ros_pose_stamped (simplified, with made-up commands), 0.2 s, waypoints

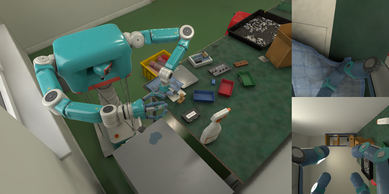R 622 164 1151, 21 98 1, -70 16 -70, 44, tips 0 -29 123, 28 0 123, 0 29 123, -28 0 123. L 283 361 719, -1 -2 -100, 90 -43 0, 0, tips 0 6 117, 93 0 112, 0 -2 114, -92 0 112. Camera 1002 -49 1756, -58 22 -79, 41 91 -5
right_pose: {position: {x: 0.6220, y: 0.1643, z: 1.1510}, orientation: {x: -0.615, y: 0.339, z: 0.207, w: 0.681}}
right_gripper: {position: 0.0439}
right_thumb: {thumb_x: 0.0000, thumb_y: -0.0287, thumb_z: 0.1231}
right_index: {index_x: 0.0284, index_y: 0.0000, index_z: 0.1231}
right_middle: {middle_x: 0.0000, middle_y: 0.0286, middle_z: 0.1230}
right_ring: {ring_x: -0.0284, ring_y: 0.0000, ring_z: 0.1229}
left_pose: {position: {x: 0.2826, y: 0.3613, z: 0.7190}, orientation: {x: 0.845, y: 0.535, z: -0.008, w: 0.006}}
left_gripper: {position: 0.0000}
left_thumb: {thumb_x: 0.0000, thumb_y: 0.0057, thumb_z: 0.1168}
left_index: {index_x: 0.0929, index_y: 0.0000, index_z: 0.1116}
left_middle: {middle_x: 0.0000, middle_y: -0.0017, middle_z: 0.1142}
left_ring: {ring_x: -0.0920, ring_y: 0.0000, ring_z: 0.1120}

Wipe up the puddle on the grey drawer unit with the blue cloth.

right_pose: {position: {x: 0.6215, y: 0.1642, z: 1.1515}, orientation: {x: -0.615, y: 0.338, z: 0.207, w: 0.682}}
right_gripper: {position: 0.0440}
right_index: {index_x: 0.0288, index_y: 0.0000, index_z: 0.1231}
right_middle: {middle_x: 0.0000, middle_y: 0.0287, middle_z: 0.1230}
right_ring: {ring_x: -0.0286, ring_y: 0.0000, ring_z: 0.1229}
left_pose: {position: {x: 0.2825, y: 0.3618, z: 0.7193}, orientation: {x: 0.845, y: 0.535, z: -0.007, w: 0.006}}
left_thumb: {thumb_x: 0.0000, thumb_y: -0.0093, thumb_z: 0.1068}
left_index: {index_x: 0.0869, index_y: 0.0000, index_z: 0.1156}
left_middle: {middle_x: 0.0000, middle_y: 0.0169, middle_z: 0.0986}
left_ring: {ring_x: -0.0870, ring_y: 0.0000, ring_z: 0.1160}
